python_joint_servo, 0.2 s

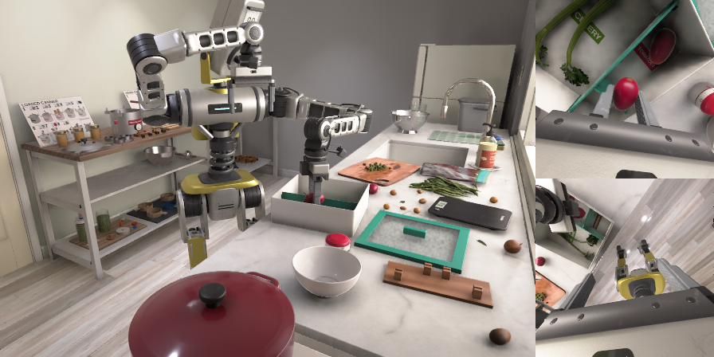R joints 125 8 -79 98 -53 99 -84, 276 39 344, 0 0 -100, 0 -100 0, 110. L joints 78 47 -80 110 82 -93 139, 418 185 88, 0 0 -100, 98 -20 0, 37. Torso joints 480. Base. Camera 1329 -307 504, -88 33 -33, 35 94 0
right.servo_j([2.182, 0.141, -1.384, 1.712, -0.924, 1.720, -1.461])
right.gripper.move(0.110)
left.servo_j([1.359, 0.826, -1.401, 1.911, 1.438, -1.630, 2.434])
left.gripper.move(0.037)
torso.move(0.480)
base.move(0.000, 0.000, 0.000)

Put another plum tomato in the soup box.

right.servo_j([2.181, 0.141, -1.385, 1.714, -0.926, 1.718, -1.461])
left.servo_j([1.312, 0.824, -1.454, 1.895, 1.378, -1.554, 2.427])
left.gripper.move(0.036)
